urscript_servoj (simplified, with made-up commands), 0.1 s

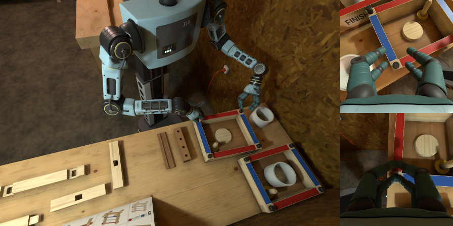R joints 5 27 -53 114 31 -54 73, 333 47 122, 22 63 -75, 94 -33 0, 0, tips 18 -7 131, 19 6 131, -19 6 130, -19 -7 130. L joints -11 34 8 102 68 -69 36, 453 295 151, 41 -51 -76, -76 -65 2, 41, tips 19 28 131, 19 -28 131, -19 -28 131, -19 28 131. Torso joints 837. Base. Camera 571 -379 906, -39 32 -86, 58 81 4
right: servoj([0.0828, 0.4750, -0.9253, 1.9822, 0.5489, -0.9365, 1.2718])
right: rq_move(255)
right: set_thumb([0.018, -0.007, 0.131])
right: set_index([0.019, 0.006, 0.131])
right: set_middle([-0.019, 0.006, 0.130])
right: set_ring([-0.019, -0.007, 0.130])
left: servoj([-0.1835, 0.5891, 0.1432, 1.7855, 1.1801, -1.2060, 0.6286])
left: rq_move(162)
left: set_thumb([0.019, 0.028, 0.131])
left: set_index([0.019, -0.028, 0.131])
left: set_middle([-0.019, -0.028, 0.131])
left: set_ring([-0.019, 0.028, 0.131])
set_torso([0.837])
set_base([0.000, 0.000, 0.0000])

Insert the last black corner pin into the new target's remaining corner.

right: servoj([0.0835, 0.4726, -0.9303, 1.9650, 0.5501, -0.9250, 1.2668])
right: set_thumb([0.018, -0.005, 0.130])
right: set_index([0.019, 0.002, 0.128])
right: set_middle([-0.019, 0.003, 0.129])
right: set_ring([-0.019, -0.002, 0.130])
left: servoj([-0.1812, 0.5891, 0.1422, 1.7835, 1.1799, -1.2067, 0.6289])
left: rq_move(163)
left: set_index([0.019, -0.029, 0.131])
left: set_middle([-0.019, -0.029, 0.131])
set_base([0.000, 0.000, 0.0001])
